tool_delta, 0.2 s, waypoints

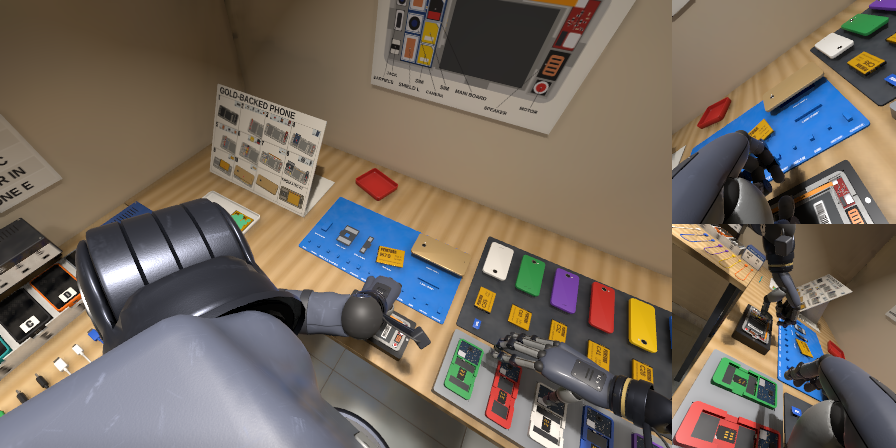R 361 625 128, -19 97 18, -70 -26 67, 96, tips 15 -12 123, 21 106 124, 4 106 125, -13 107 122, -28 104 102. L 120 665 280, 8 100 3, -47 7 -88, 6, tips 18 -32 106, 18 -63 108, 6 -44 74, -10 -40 66, -21 -39 59. Base. Head 51 51. Camera 715, 0 78 63, 100 0 0

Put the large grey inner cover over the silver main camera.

R500500500t500500500 L501499483500500500500t500500500i500500499m500500500r500500500l500500500 B500500500 E499500
